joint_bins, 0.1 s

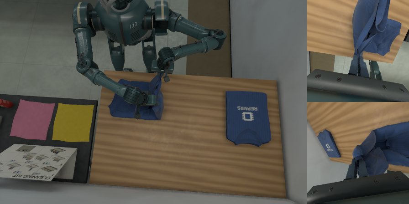R joints 96 -8 -74 50 -78 79 -116, 522 175 1057, -1 52 -85, -11 -85 -52, 8. L joints 105 59 -80 125 109 -96 63, 354 199 1041, 6 -12 -99, -9 -99 11, 4. Torso joints 344. Base. Camera 729 165 2018, -22 -1 -98, 2 100 -1

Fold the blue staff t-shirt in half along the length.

129 124 129 121 129 128 124 11 128 133 130 128 129 128 123 0 128 128 128 128
